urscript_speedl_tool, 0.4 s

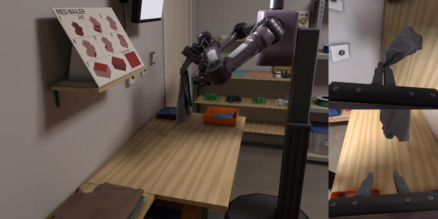R 219 519 1871, -22 71 -67, -95 0 31, 45. L 95 318 1648, -55 82 16, 78 57 -26, 3. Base. Camera 1512, -1 32 95, 100 2 0

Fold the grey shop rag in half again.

speedl(in_tool([0.000, 0.000, 0.000, 0.00, 0.00, 0.00]), a=5) # right
rq_move(151) # right
speedl(in_tool([0.003, -0.007, 0.006, 0.04, -0.14, 0.22]), a=5) # left
rq_move(254) # left
set_base([0.000, 0.000, 0.000])
